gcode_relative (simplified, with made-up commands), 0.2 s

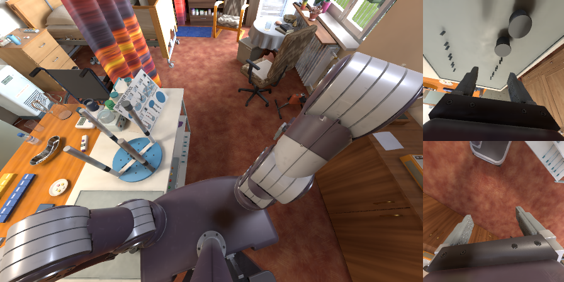R 201 -418 393, -1 0 -100, 85 53 -1, 94. L 47 455 123, 8 49 -87, -99 16 0, 65. Base. Camera 3 -18 930, 48 -14 -87, -27 -96 0

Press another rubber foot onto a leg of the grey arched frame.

T1 G91 G1 X-0.3 Y0.1 Z0.1
T2 G91 G1 X-11.7 Y0.4 Z-16.9 A0.0 B-0.4 C2.7 S65.4
